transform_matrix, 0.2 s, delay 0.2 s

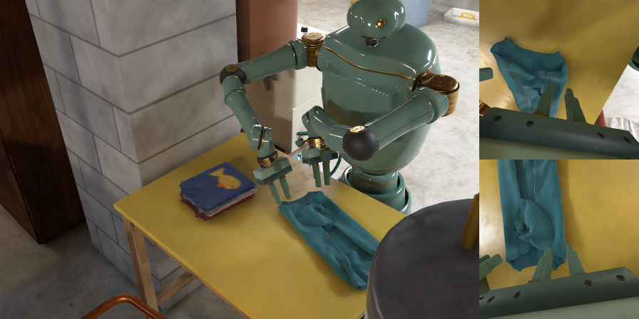R 497 -1 65, -5 44 -90, 98 -13 -12, 27. L 346 32 64, 21 39 -90, -96 25 -11, 24. Base. Camera 1395 875 1098, -52 -63 -58, -75 66 -3
right matrix: 0.171 0.984 -0.046 0.497 0.888 -0.134 0.440 -0.001 0.427 -0.116 -0.897 0.065; gripper: 0.027
left matrix: -0.179 -0.962 0.209 0.346 -0.886 0.250 0.391 0.032 -0.428 -0.115 -0.896 0.064; gripper: 0.024
base: 0.000 0.000 0.000

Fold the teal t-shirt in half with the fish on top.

right matrix: 0.169 0.985 -0.033 0.497 0.874 -0.135 0.467 -0.001 0.455 -0.108 -0.884 0.038; gripper: 0.024
left matrix: -0.177 -0.961 0.211 0.344 -0.872 0.253 0.420 0.032 -0.457 -0.109 -0.883 0.039
